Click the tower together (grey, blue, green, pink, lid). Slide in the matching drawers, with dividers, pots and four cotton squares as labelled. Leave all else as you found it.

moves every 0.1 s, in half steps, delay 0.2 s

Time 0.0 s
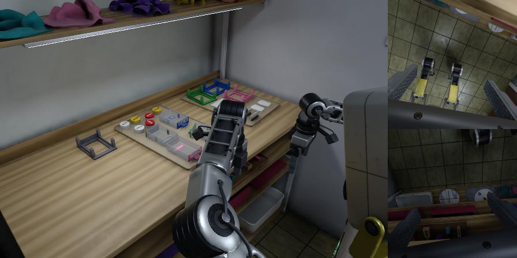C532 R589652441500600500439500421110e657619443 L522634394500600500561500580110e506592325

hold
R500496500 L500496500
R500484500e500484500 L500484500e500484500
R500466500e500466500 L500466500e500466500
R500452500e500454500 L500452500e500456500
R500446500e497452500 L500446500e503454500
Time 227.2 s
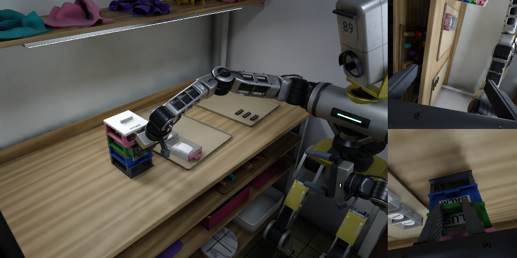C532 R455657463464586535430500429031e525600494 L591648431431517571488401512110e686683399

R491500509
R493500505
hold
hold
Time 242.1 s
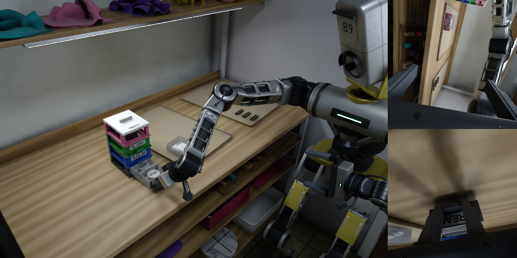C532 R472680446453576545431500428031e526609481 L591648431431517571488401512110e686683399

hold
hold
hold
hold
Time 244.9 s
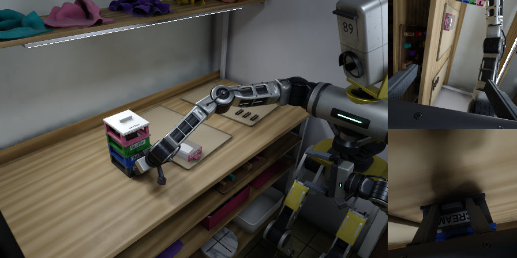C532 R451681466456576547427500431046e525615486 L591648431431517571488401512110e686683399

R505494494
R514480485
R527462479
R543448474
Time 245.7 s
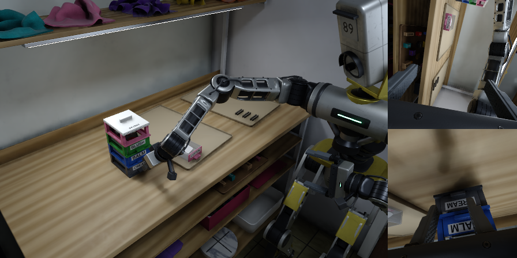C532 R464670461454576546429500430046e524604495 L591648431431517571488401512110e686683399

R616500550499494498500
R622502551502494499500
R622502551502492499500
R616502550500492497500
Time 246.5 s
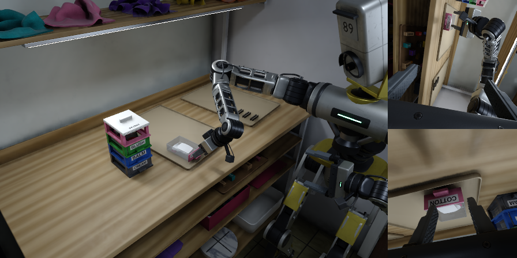C532 R509669480450576541436499423049e528604525 L591648431431517571488401512110e686683399

hold
hold
hold
R493510505
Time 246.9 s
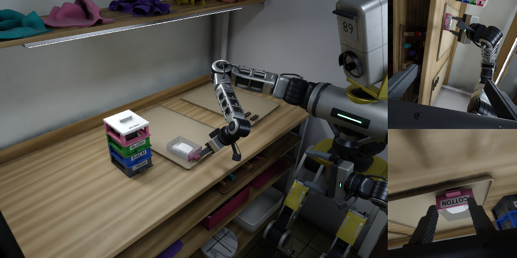C532 R512670481450576541436500423049e528605526 L591648431431517571488401512110e686683399

R485520510
R475536520
R470548524
R472544522
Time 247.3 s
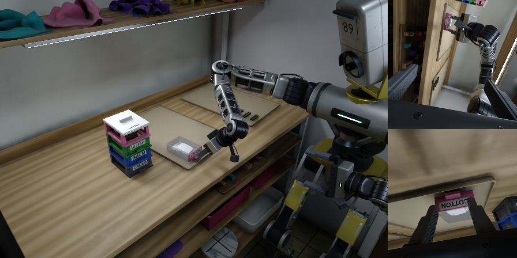C532 R509674483450577541436500423049e528606528 L591648431431517571488401512110e686683399

R479532515
R489516508
hold
hold
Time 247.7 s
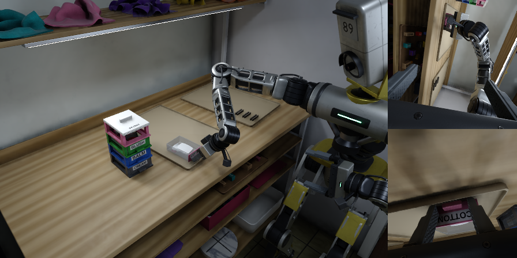C532 R505681487450576541436500423049e529609530 L591648431431517571488401512110e686683399

R500500500
R500500500498500501460
R500500500500500500460
R500500500500500500463
hold
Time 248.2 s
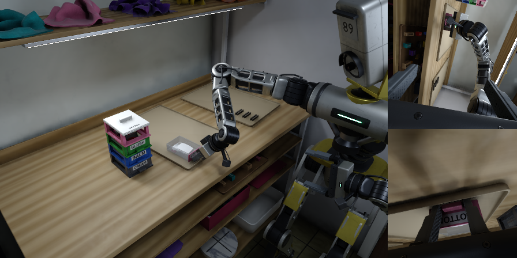C532 R505681487450577541436500423031e529609530 L591648431431517571488401512110e686683399

R500496500
R500480500
R502462496
R508454480
R512448462502502499500
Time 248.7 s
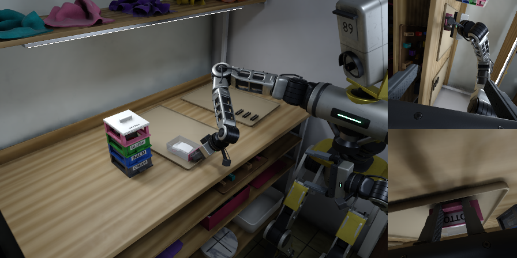C532 R504678487450577541436500423031e530608531 L591648431431517571488401512110e686683399

R521438436502504499500
R529428416501504502500
R533422405501504502500
R531420402500504500500e498430396
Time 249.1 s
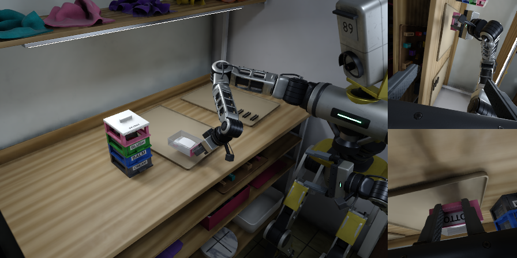C532 R508666477452577542435500424031e526602520 L591648431431517571488402512110e686683399

R524422402500504500500e514408395
R509428408500506500500e523420405
R473450421500506500500e518458426
R434470434498504501500
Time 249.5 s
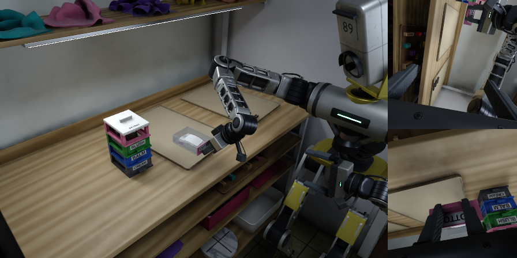C532 R514649456453576544433501426031e528587498 L591648431431517571488401512110e686683399

R402488444498504501500
R385498449500504500500
R387502458501504502500
R402502466
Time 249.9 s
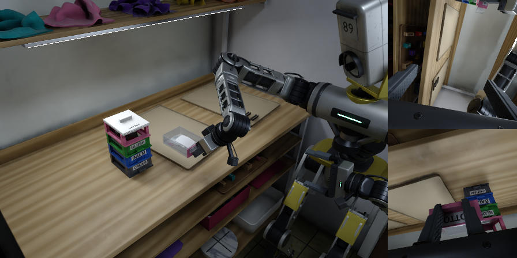C532 R499643442455577545429501429031e530587485 L591648431431517571488402513110e686683399

R435500480500500503500
R464500491
R483502497
R493502500501500502500
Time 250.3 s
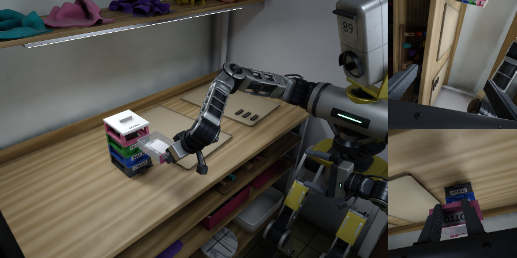C532 R482643435456577546428500431031e531591476 L591648431431517571488402512110e686683399

hold
hold
R484502519
R467502536501500502500
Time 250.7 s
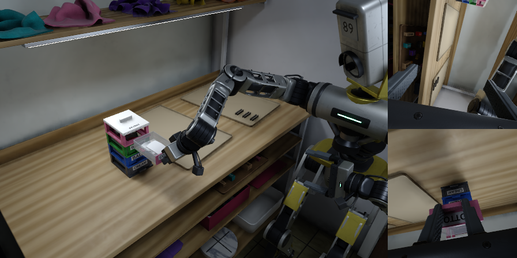C532 R480643435455577546428500431031e531592476 L591648431431517571488401512110e686683399

R461502542
R465500537
R470500531501500502500
R474500526
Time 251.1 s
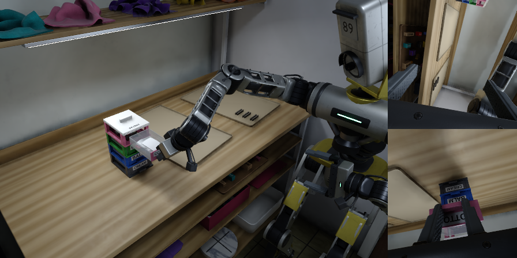C532 R474644442455576546428500431031e529592481 L591648431431517571488401512110e686683399

R486500515
R495500506
hold
R500498500
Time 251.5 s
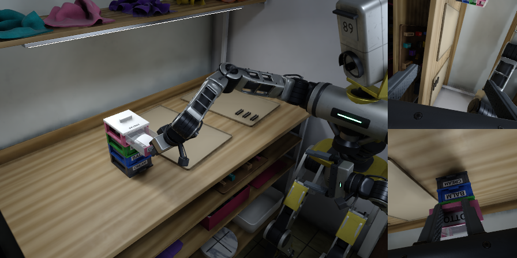C532 R470644446455576547428500431031e528593483 L591648431431517571488401512110e686683399

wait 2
R491500509
R481500521
R465500537
R451500549
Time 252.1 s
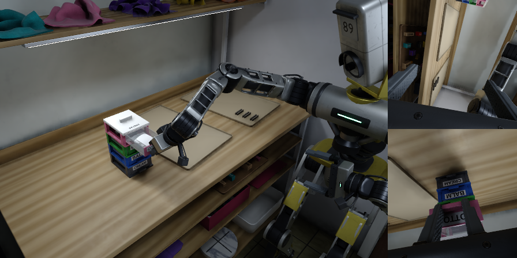C532 R468644447455576547428500431031e528593485 L591648431431517571488401512110e686683399

R446502555502502499500
R448502554
R456500546
R467498536
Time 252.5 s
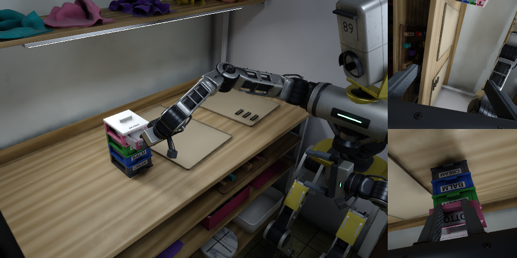C532 R460644456455576547428500431031e527594488 L591648431431517571488401512110e686683399

R476500525
R484502516
R491500509500500500500
R495500506
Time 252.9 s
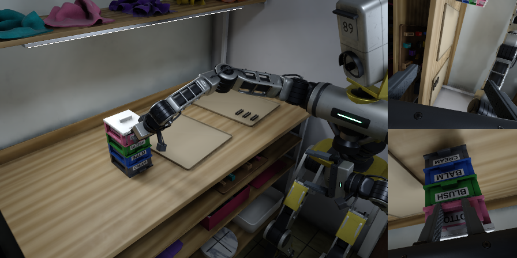C532 R451644465456576547427500431031e526596490 L591648431431517571488401512110e686683399

hold
hold
hold
R498502501500500500515
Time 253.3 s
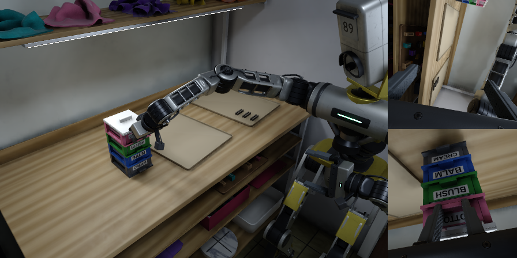C532 R451644466456576547428500431031e526596491 L592648431431517571488401512110e686683399

hold
hold
hold
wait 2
R505490494
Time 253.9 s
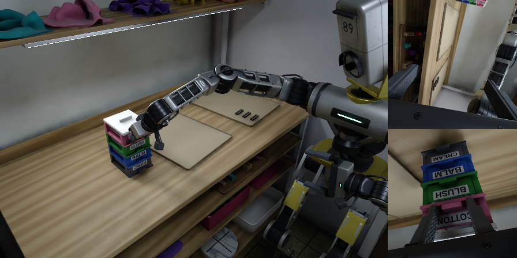C532 R450645466456576547428500431046e526596491 L591648431431517571488401512110e686683399

R516474484
R524452475500500500540
R530430469500500500540
R528420470500500500540
R524424475500500500524
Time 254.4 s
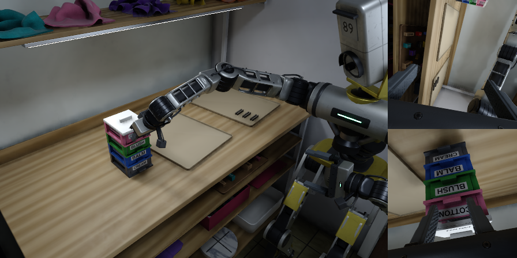C532 R453639463456576547428500431057e527594490 L591648431431517571488401512110e686683399

R516448484
R505476494
hold
hold
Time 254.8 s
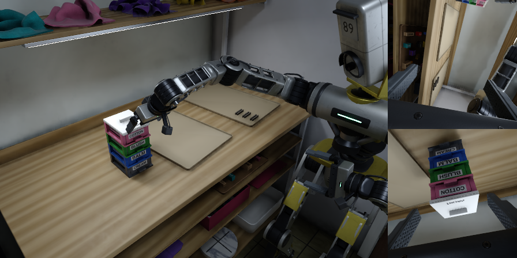C532 R458624458455576547428500431110e529587487 L592648431431517571488401512110e686683399

hold
hold
hold
hold
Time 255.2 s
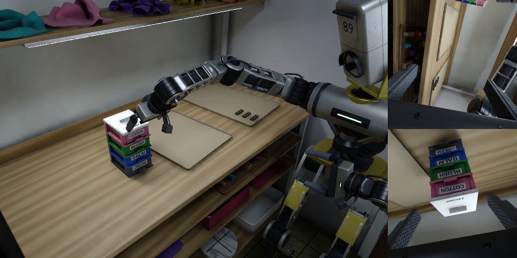C532 R458623458456576547428500431110e529587487 L591648431431517571488401512110e686683399

hold
hold
hold
hold
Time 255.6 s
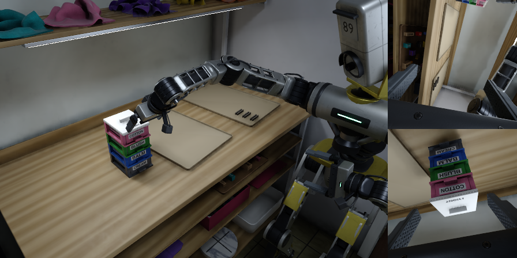C532 R458624458456576547428500431110e529587487 L591648431431517571488401512110e686683399

hold
hold
hold
hold
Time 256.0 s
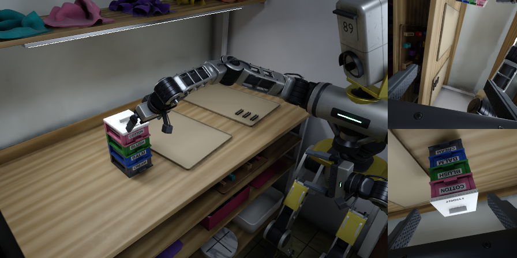C532 R458624458456576547428500431110e529587487 L591648431431517571488401512110e686683399

done
